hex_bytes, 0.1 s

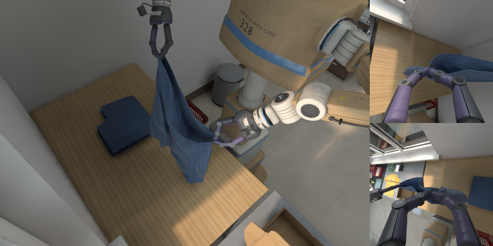R -58 548 679, -2 77 -64, -67 46 58, 0, tips 0 -9 143, 0 6 142. L 130 682 452, -71 70 2, -55 -58 60, 0, tips 0 1 141, 0 -9 148. Base. Camera 1157, 4 80 60, 100 -4 0

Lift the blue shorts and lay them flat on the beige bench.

81C7C07D28147F880FFFF8008008008008008007BB7D58567B87E77A9FFF800800800800800800800800800
